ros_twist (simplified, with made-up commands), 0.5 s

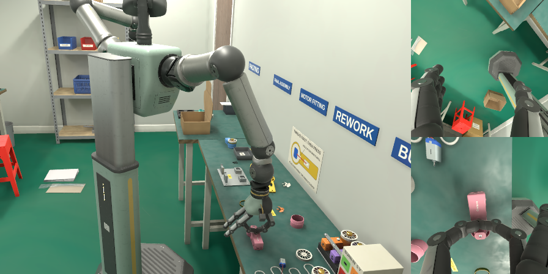R 39 -644 35, 0 -1 -100, -75 66 -1, 0, tips 0 -9 129, 23 103 129, 0 5 131, -23 102 129. L 313 463 376, 0 0 -100, 0 -100 0, 126, tips 0 76 145, 23 -74 147, 0 -74 147, -23 -74 147. Base. Camera -759 -1164 727, 67 65 -35, 71 -71 4

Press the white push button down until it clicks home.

right_twist: {linear: {x: 0.000, y: 0.003, z: -0.034}, angular: {x: 0.00, y: 0.00, z: 0.00}}
right_gripper: {position: 0.001}
right_thumb: {thumb_x: 0.000, thumb_y: 0.033, thumb_z: -0.025}
right_index: {index_x: 0.000, index_y: -0.019, index_z: 0.015}
right_middle: {middle_x: 0.000, middle_y: -0.047, middle_z: -0.043}
right_ring: {ring_x: 0.000, ring_y: -0.020, ring_z: 0.014}
left_twist: {linear: {x: 0.000, y: 0.005, z: -0.002}, angular: {x: 0.00, y: 0.00, z: 0.00}}
left_gripper: {position: 0.126}
left_thumb: {thumb_x: 0.000, thumb_y: 0.000, thumb_z: 0.000}
left_index: {index_x: 0.000, index_y: 0.000, index_z: 0.000}
left_middle: {middle_x: 0.000, middle_y: 0.000, middle_z: 0.000}
left_ring: {ring_x: 0.000, ring_y: 0.000, ring_z: 0.000}
cmd_vel: {linear: {x: 0.000, y: 0.000}, angular: {z: 0.000}}
